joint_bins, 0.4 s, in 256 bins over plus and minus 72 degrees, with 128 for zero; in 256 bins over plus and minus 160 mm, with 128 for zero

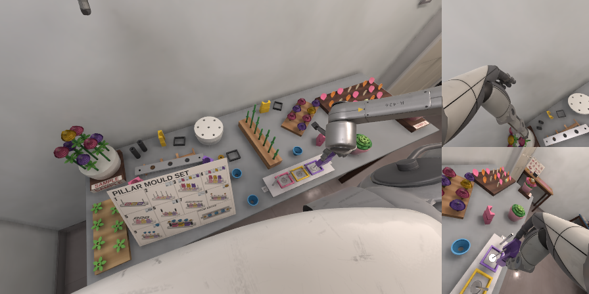R joints 31 94 -75 119 -140 74 -39, 325 -560 149, 0 0 -100, 10 -100 0, 28, tips 13 18 134, 16 76 136, 7 48 68, -11 47 60. L joints 98 52 -59 111 76 -97 78, 638 77 642, 0 0 -100, -100 0 0, 104, tips 9 10 133, 25 -112 135, 6 -113 135, -11 -113 131. Torso joints 916. Base. Head -19 57. Camera 122 -25 781, 51 -17 -84, -32 -95 0

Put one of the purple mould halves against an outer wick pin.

124 118 126 119 121 126 131 32 128 128 128 128 128 128 128 128 128 128 128 128 128 128 128 128 128 128 128 255 128 128 128 128 128 128 128 128 128 128 128 128 128 128 128 128 128 128
